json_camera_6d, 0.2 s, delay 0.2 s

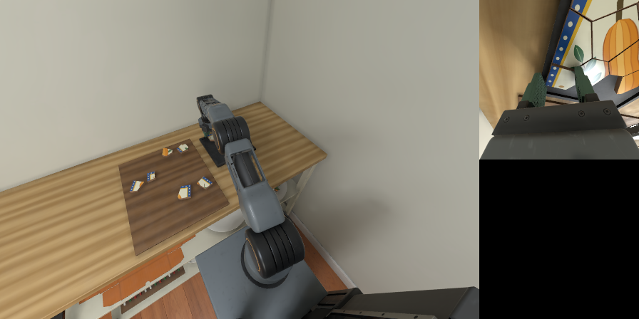R -149 -130 907, 1 64 77, 88 36 -31, 50. Base. Camera 646, 0 -64 -76
{"arm": {"position": [-0.149, -0.130, 0.907], "rotation": [0.480, -0.675, 0.561, 0.877, 0.365, -0.312], "gripper": 0.050}, "base": [0.000, 0.000, 0.000]}

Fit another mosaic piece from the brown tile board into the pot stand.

{"arm": {"position": [-0.149, -0.131, 0.907], "rotation": [0.480, -0.675, 0.560, 0.877, 0.365, -0.312], "gripper": 0.065}, "base": [0.000, 0.000, 0.000]}
